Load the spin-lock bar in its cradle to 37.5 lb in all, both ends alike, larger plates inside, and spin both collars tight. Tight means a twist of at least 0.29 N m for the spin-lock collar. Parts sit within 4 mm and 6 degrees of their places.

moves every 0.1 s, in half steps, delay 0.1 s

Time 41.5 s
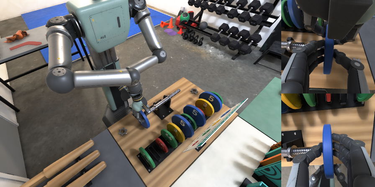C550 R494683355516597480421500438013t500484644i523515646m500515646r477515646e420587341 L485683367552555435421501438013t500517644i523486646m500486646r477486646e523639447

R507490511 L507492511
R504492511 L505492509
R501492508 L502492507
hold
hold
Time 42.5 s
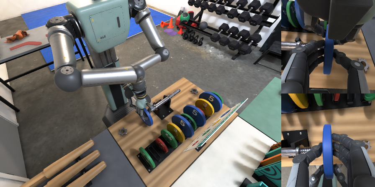C550 R502683361516597480421500438013t500484644i523515646m500515646r477515646e429588345 L493683374552555435421501438013t500517644i523486647m500486646r477486646e531639453

R551490545e559488529 L550492543
R545490543e558482530 L546492542
R540498537t500518492i500490496m500491497r500492497e549490529 L541498535t500482492i500510496m500510497r500510497
R529498528t500506498i500497499m500497499r500497499e534500522 L530498526t500494498i500504499m500503499r500503499
R519496521t500499500i500501500m500501500r500500501 L519498518t500501500i500499500m500499500r500499500
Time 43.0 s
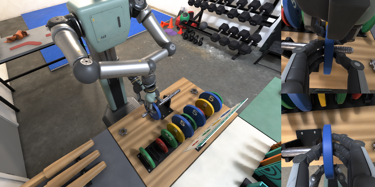C550 R513683369516597480421500438014t500484644i523516646m500516646r477516646e441586351 L504683382552555434421500438014t500517644i523485647m500486647r477486646e540636460

R510498513r500501500 L513498513
R507498511t500499500 L510500510i500499500m500499500r500499500
R505498509t500499500i500500499m500500499r500500499 L507500508t500499499i500498500m500498500r500498500
Rt500497499i500502499m500502499r500501499 L503500505t500501499i500496500m500496500r500496500
Rt500494500i500504499m500504499r500504499 Lt500504499i500493500m500493500r500493500
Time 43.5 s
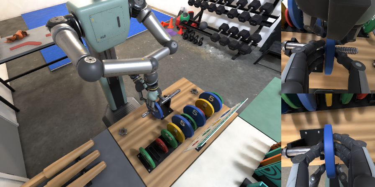C550 R516683372516597480421500438019t500483645i523519647m500519647r477519647e445586354 L507683385552554434421500438020t500521645i523484647m500484647r477484646e544634462

Rt500494500i500504500m500504500r500505500 Lt500505499
Ri500504500m500504500r500504500
Rt500497500i500501500m500502500 Lt500503500
Rm500500501r500499500 Lt500501500
Ri500499500m500499500 Lt500499501
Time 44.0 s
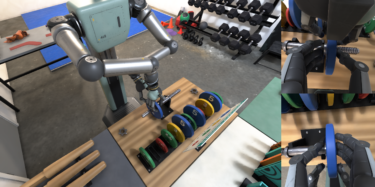C550 R516683372516597480422500438030t500476645i523524646m500524646r477525646e445586354 L508683385552554434422500438031t500526644i523477647m500478647r477478646e544634463

hold
R494498498m500499500 L493498499
R494498498 Lt500499500
R496498499
hold
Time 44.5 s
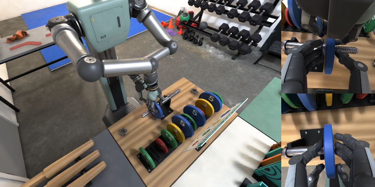C550 R516683372516597480421500438030t500476645i523523646m500523647r477523646e445587354 L507683385552555434421501438030t500525645i523477647m500477647r477478646e543634462

hold
R498488503 L495488506
R495474503e501474498 L490476513
R493454505e502448497 L482462519
R493440502e501434498 L477448520e494516521
R492440481e489436494 L475440503e475536526
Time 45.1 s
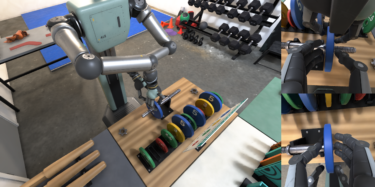C550 R515678372516597480421500438030t500476645i523523646m500523647r477523646e445581353 L505679387552555434421501438030t500525645i523477647m500477647r477478646e542638467

R491446450e476450486 L477438474e458542508
R488460422 L479452440e458522469
R488468406 L480466410
R485478396 L484484395
R484480398 L488496396499500502500
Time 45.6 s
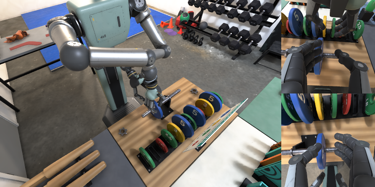C550 R513665357516597480421500438030t500476645i523523646m500523647r477523646e437569349 L499666376552555435421501438030t500525645i523477647m500477647r477478646e533644464

R485482399 L490506397
R487488400 L490510397
R487494400e480514489 L488514399
R487498400e488514493 L488516399
R486502402 L487520400
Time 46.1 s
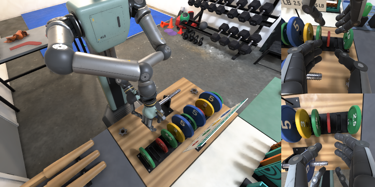C550 R510662328516597480422501438030t500476645i523523646m500523647r477523646e428568344 L497668347552555435422500438030t500525645i523477647m500477647r477478646e528627438

R488502406497500500500 L489520404
R490504429 L493516428
R495500455 L495510455
R499498482 L498504483
hold
